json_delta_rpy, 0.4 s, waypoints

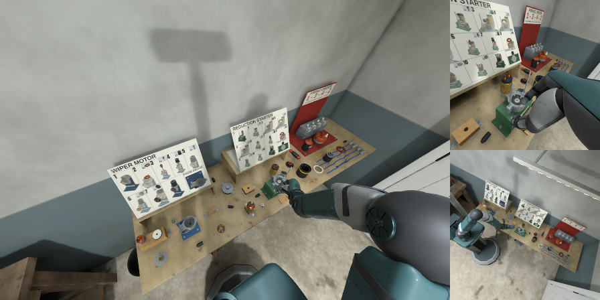R 389 414 257, -12 45 -88, 96 28 1, 15, tips 15 26 125, 16 68 126, 6 43 74. Base. Head 62 50. Camera -24 241 961, 30 57 -77, 88 -47 0

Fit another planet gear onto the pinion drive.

{"arm": {"position": {"x": -22.7, "y": -16.2, "z": -5.5}, "rotation": {"roll": 14.2, "pitch": 4.2, "yaw": -9.2}, "thumb": {"thumb_x": 0.1, "thumb_y": 0.0, "thumb_z": 0.0}, "index": {"index_x": -0.1, "index_y": 0.0, "index_z": 0.0}, "middle": {"middle_x": -0.1, "middle_y": 0.0, "middle_z": -0.3}}, "base": {"forward": 0.2, "left": 0.0, "turn_left": 0.0}}
